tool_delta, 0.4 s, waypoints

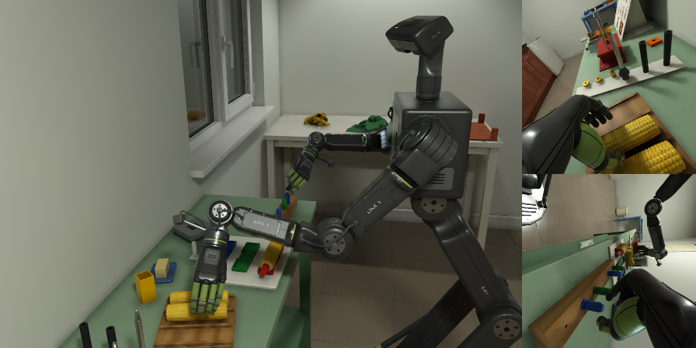R 89 653 1644, -67 74 -5, 7 -1 -100, 17, tips 15 24 125, 15 69 126, 6 44 74, -10 40 66, -22 39 59. L -179 676 978, -23 97 0, -1 0 100, 55, tips 15 -12 125, 21 -81 126, 4 -82 125, -13 -82 122, -27 -84 109. Base. Camera 743, -1 34 94, 100 3 0

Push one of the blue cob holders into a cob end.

R509500517500500500500t500500500i500500500m500499500r500500500l500500499 L501495513500500500499t500500500i500500500m500500500r500500500 B500500500
